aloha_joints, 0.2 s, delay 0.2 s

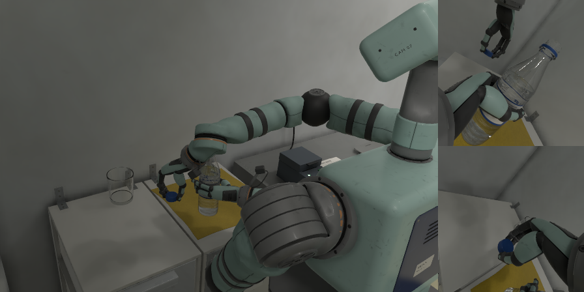R joints 96 6 -83 73 -139 71 -134, 458 200 146, -3 0 -100, 85 53 -2, 25, tips 13 19 105, 18 57 106, 4 56 105. L joints 33 1 -52 82 73 123 -52, 516 58 116, 100 1 -7, 1 -100 0, 41, tips 12 -16 104, 17 -77 107, 4 -63 106. Torso joints 325. Camera -254 575 708, 72 -52 -46, -55 -83 7
[0.572, 0.018, -0.911, 1.430, 1.278, 2.155, -0.908, 0.51, 0.012, -0.016, 0.104, 0.017, -0.077, 0.107, 0.004, -0.063, 0.106, 1.679, 0.103, -1.457, 1.279, -2.433, 1.240, -2.337, 0.31, 0.013, 0.019, 0.105, 0.018, 0.057, 0.106, 0.004, 0.056, 0.105, 0.325]

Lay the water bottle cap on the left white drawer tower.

[0.571, 0.017, -0.908, 1.436, 1.277, 2.155, -0.916, 0.33, 0.015, -0.035, 0.100, 0.018, -0.069, 0.108, 0.004, -0.053, 0.103, 1.554, -0.073, -1.579, 1.069, -2.494, 1.050, -2.261, 0.12, 0.014, 0.034, 0.101, 0.017, 0.047, 0.104, 0.004, 0.052, 0.104, 0.324]
